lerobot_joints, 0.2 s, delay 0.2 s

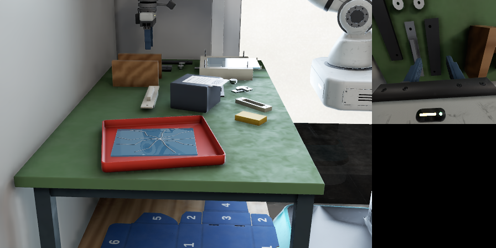R joints 13 56 56 0 68 -16, 752 -155 97, -1 0 -100, -6 100 0, 51. Torso joints 484. Base. Camera 446 1506 402, 9 -93 -34, -99 -10 0
{"j1.pos": 12.6, "j2.pos": 56.0, "j3.pos": 56.4, "j4.pos": 0.0, "j5.pos": 68.0, "j6.pos": -15.8, "grip.pos": 46, "t1.pos": 484.5, "forward.pos": 0.0, "left.pos": 0.0, "turn_left.pos": 0.0}

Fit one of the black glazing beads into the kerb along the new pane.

{"j1.pos": 12.6, "j2.pos": 56.1, "j3.pos": 56.3, "j4.pos": 0.0, "j5.pos": 68.0, "j6.pos": -15.8, "grip.pos": 46, "t1.pos": 484.5, "forward.pos": 11.4, "left.pos": 0.0, "turn_left.pos": 0.0}
